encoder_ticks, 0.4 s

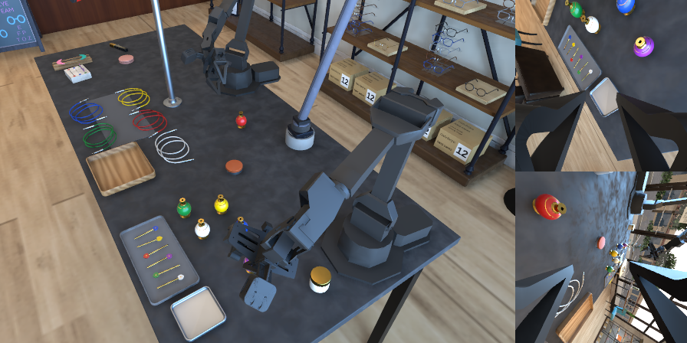R joints 35 -29 150 77 40 -25, 217 -201 943, 11 85 -51, -15 52 84, 66. L joints -22 -9 119 39 63 15, 411 486 945, 38 -45 -80, -68 45 -58, 36. Camera 544 894 1590, -29 -68 -68, -92 39 0
2450,1716,3751,2927,2506,1764,66,1800,1948,3404,2495,2764,2221,36

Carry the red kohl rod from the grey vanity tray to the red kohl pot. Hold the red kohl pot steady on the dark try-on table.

2466,1749,3775,2999,2523,1395,66,1948,2019,3320,2413,2701,2107,36
